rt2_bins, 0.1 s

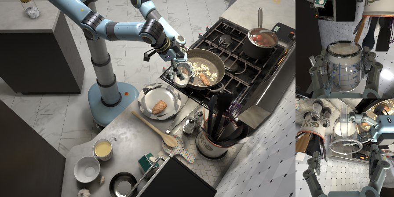R 689 -49 346, 44 37 -82, -64 77 0, 104. L 701 -44 267, 66 -75 -2, 75 66 0, 78. Camera 965 -594 1036, -35 41 -85, 76 65 0

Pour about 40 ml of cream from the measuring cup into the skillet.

0 127 127 131 128 128 128 0 122 136 127 128 128 128 88
